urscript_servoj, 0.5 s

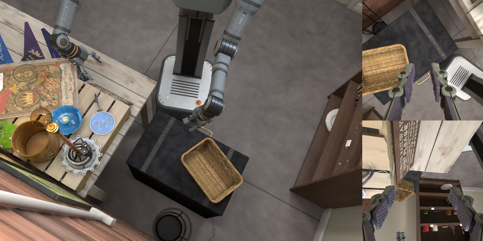R joints -18 75 83 112 -74 -97, 382 -443 991, 4 55 -83, -98 17 6, 85. L joints 35 -13 74 6 -103 -45, 593 50 1023, 7 -30 -95, -81 -57 12, 26. Torso joints 862. Camera 1056 -10 2359, -34 1 -94, -15 99 6
servoj([-0.3226, 1.3026, 1.4571, 1.9551, -1.2996, -1.6977]) # right
rq_move(51) # right
servoj([0.6079, -0.2344, 1.2916, 0.1035, -1.7944, -0.7915]) # left
rq_move(193) # left
set_torso([0.862])

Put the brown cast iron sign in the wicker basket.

servoj([-0.7536, 1.2626, 1.2853, 2.4856, -0.9640, -1.9428]) # right
servoj([0.5183, -0.1521, 1.2704, 0.2976, -1.7150, -1.2083]) # left
